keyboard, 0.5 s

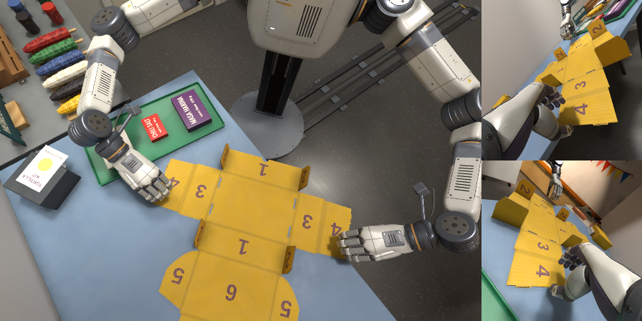R -192 687 195, 18 97 -14, 77 -23 -60, 45, tips 16 17 124, 21 77 125, 4 77 125, -12 77 122, -27 79 109. L 331 687 48, -22 97 -3, 97 23 10, 45, tips 15 -17 125, 21 -77 125, 4 -77 126, -13 -77 121, -27 -80 109. Base. Camera 1537, 5 93 36, 100 -5 0

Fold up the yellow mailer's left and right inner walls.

R> d2 f23 x1 L> f22 w1
